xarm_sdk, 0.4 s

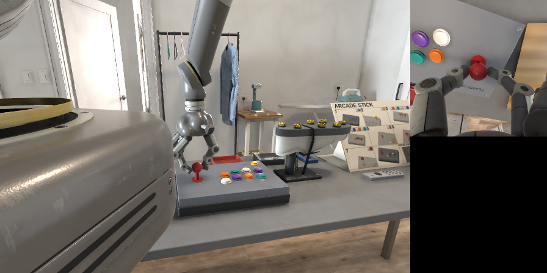R 564 80 113, 0 0 -100, -72 69 0, 31, tips 0 -29 176, 30 124 158, 0 26 178, -30 124 158. Base. Camera 10 -178 377, 89 37 -27, 38 -93 -2
arm.set_servo_cartesian([563.9, 80.0, 112.6, 179.9, 0.1, -133.9])
arm.set_gripper_position(172)
arm.move_thumb(0.0, -28.6, 175.9)
arm.move_index(30.3, 123.8, 157.6)
arm.move_middle(0.0, 25.6, 178.0)
arm.move_ring(-30.3, 123.7, 157.6)
base.move(0.0, 0.0, 0.0)

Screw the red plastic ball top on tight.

arm.set_servo_cartesian([564.0, 80.0, 113.0, 179.9, 0.1, -179.4])
arm.set_gripper_position(79)
arm.move_thumb(0.0, -13.6, 170.8)
arm.move_index(30.3, 111.0, 167.8)
arm.move_middle(0.0, 3.6, 170.0)
arm.move_ring(-30.3, 110.8, 167.8)
